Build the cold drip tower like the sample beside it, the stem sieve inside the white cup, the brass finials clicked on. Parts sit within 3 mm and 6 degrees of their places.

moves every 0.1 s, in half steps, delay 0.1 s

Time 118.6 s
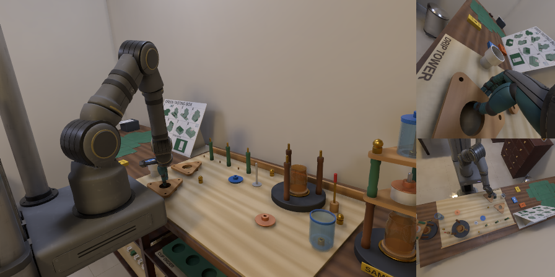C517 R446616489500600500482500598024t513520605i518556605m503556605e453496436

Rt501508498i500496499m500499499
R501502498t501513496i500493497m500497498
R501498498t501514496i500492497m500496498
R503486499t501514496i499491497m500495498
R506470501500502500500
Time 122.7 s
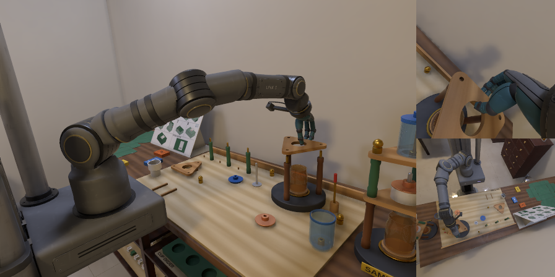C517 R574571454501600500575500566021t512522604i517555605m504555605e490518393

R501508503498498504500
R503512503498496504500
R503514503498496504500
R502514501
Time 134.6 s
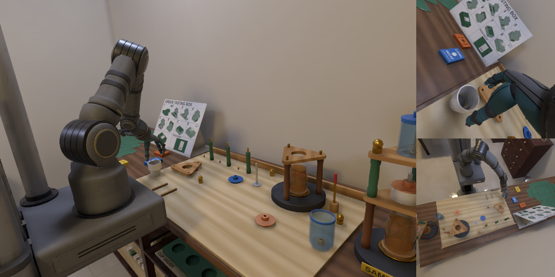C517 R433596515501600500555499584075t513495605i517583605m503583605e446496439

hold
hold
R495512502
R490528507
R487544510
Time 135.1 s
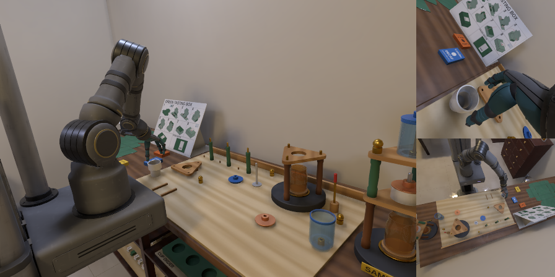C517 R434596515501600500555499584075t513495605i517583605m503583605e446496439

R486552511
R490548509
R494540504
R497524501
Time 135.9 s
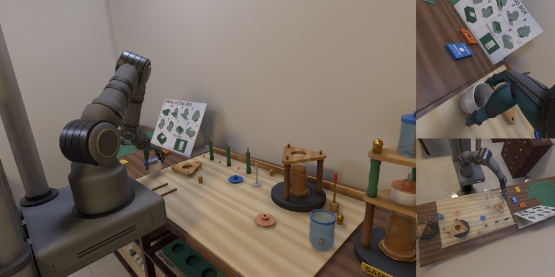C517 R431607517501600500555499584075t513495605i517583605m503583605e445503446

R501500498t500505500i500495500m500494500
R500502500499500502500t500511500i500489500m500489500
Rt500511500i500489500m500488500
Rt500510500i500489500m500488500
Rt500510500i500494500m500495500
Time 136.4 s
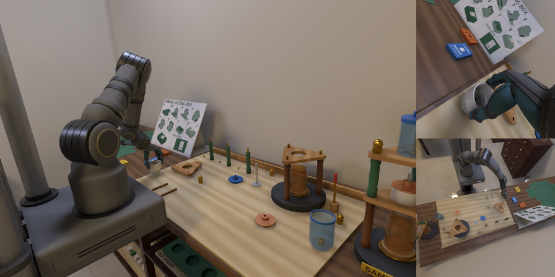C517 R431607517500600500555500584055t513505605i517573606m503573605e445504446

R503496499t500502500i500499500m500501500
R503486499t500508500i500497500m500499500
R506474496t501513499i500494499m500497499
R522462490500504500500i500493499m500495499
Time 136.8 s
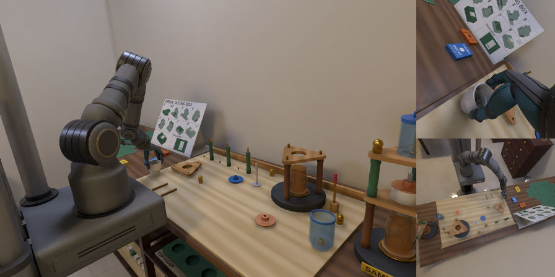C517 R431606517500600500555500584054t513506605i518572606m503572606e446503446

R542454479500508500500t501514499i500491499m500494499
R572446466500512500500t500514499i500490500m500493499
R598438456500514500500
R616436447500514500500
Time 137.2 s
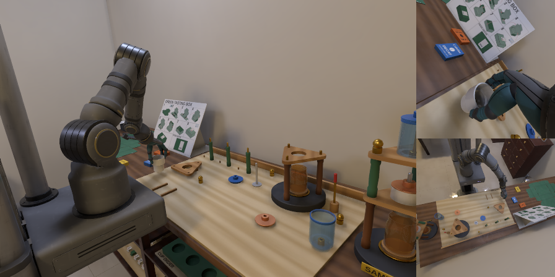C517 R436601515500600500557500582052t513506605i518571605m503572605e447498441

R625434442500516500500
R628436439500516500500
R630438440498516499500
R631440438498516499500e507462426
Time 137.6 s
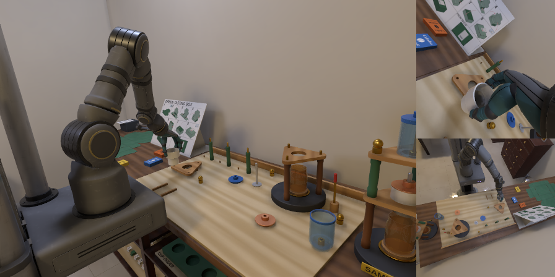C517 R457589505500600500565500576052t513506605i518571605m503571605e449489429

R631442438498514499500e505468430
R630442435500514500500e503472434
R630444435500514500500
R630444435501514498500
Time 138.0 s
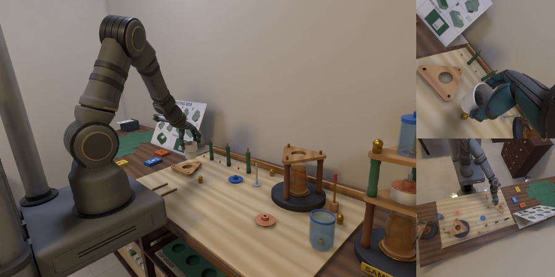C517 R475582497500600500570500572052t513506605i518571605m503571605e450483418

R630446433501514498500
R630448433501514498500
R629450431500514500500
R629450431500512500500
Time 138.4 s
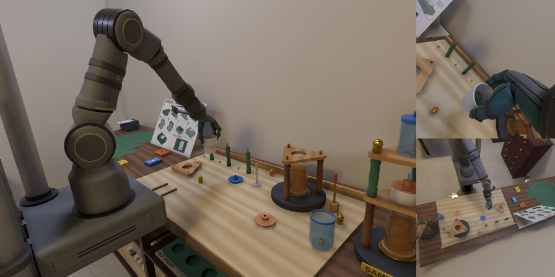C517 R497572486500600500576500565052t513506605i518571605m503571605e451481409

R630452429500512500500
R630454429498512499500e540512454
R631456427498512499500
R631460427500512500500
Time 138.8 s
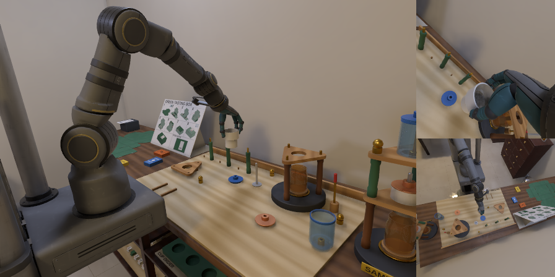C517 R518565476500600500580500560052t513506605i518571605m503571605e456481403

R632466425500512500500
R632474425500514500500
R634484426501514498500
R635494424501514498500
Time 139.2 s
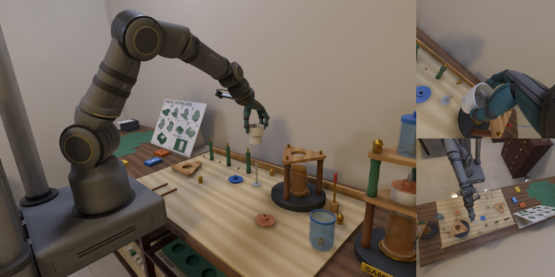C517 R538560464500600500584500555052t513506605i518571605m503571605e464486397

R630506424501512498500
R619514428498512499500
R602520438498510499500
R578518452e544548489
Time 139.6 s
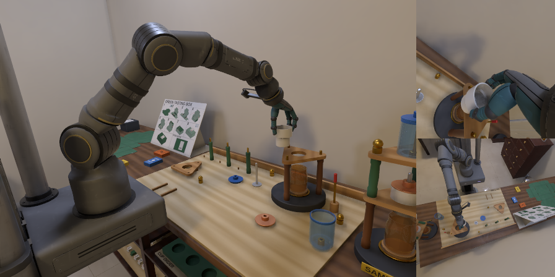C517 R558560453500600500587500549052t513506605i518571605m503571605e474493394

R556516468501506498500
R532510482
hold
hold
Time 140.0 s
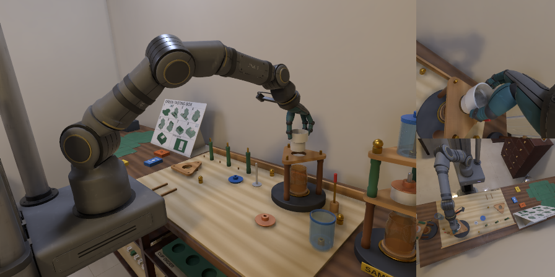C517 R567563448500600500589500546052t513506605i518571605m503571605e480500393

hold
R501498498
hold
R500500500
R499504502
R500508504498500499500
R500510504
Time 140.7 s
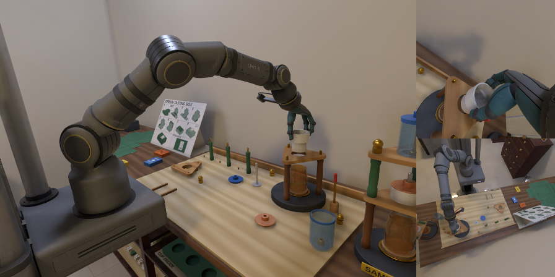C517 R568563448501600500589499546052t513506605i518571605m503571605e480500392

R500512504
R499514502
R500516500
R500516500
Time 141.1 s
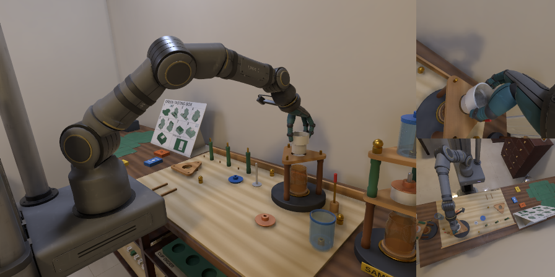C517 R568565448501600499589499546052t513506605i518571605m503571605e481501393

R500516500
R500514500
R500514500
R500514500i498491499m501494499
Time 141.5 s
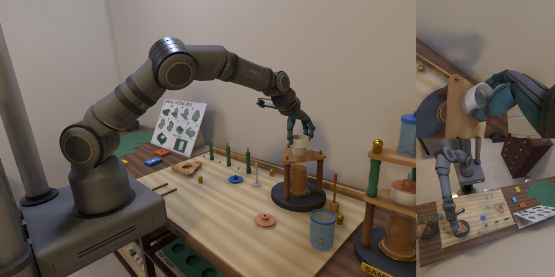C517 R568568448501600499589499546052t513506605i518571605m503571605e481501393

R500516500
R500516500
R500516500
R500514500
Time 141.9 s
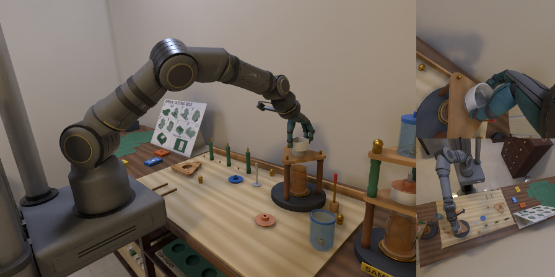C517 R568570449501600499589499546052t513506605i517571605m504571605e482502394

R500514500
R500514500
R500514500
R500514500
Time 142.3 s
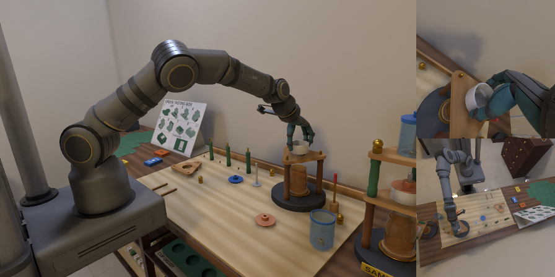C517 R568573448501600499589500546052t513506605i517571605m504571605e482503394

R500512500
hold
hold
hold
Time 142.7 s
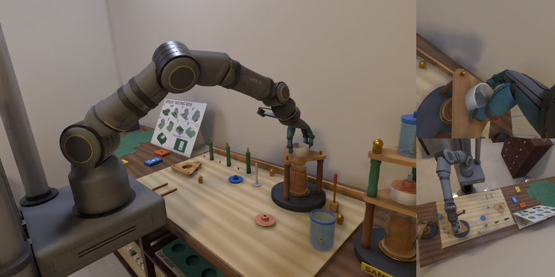C517 R568575449501600499589499546052t513506605i517571605m504571605e482503394

R500500500t500509500i500494500m501496500
R500498500t500502500i500499500m500499500
Rt500499500i500501500m500501500
R500494500t500499500i500502500m500502500
R500478500t500499500i500502500m500502500
R500462500t500498500i500503500m500503500
R500454500t500493500i500507500m500507500
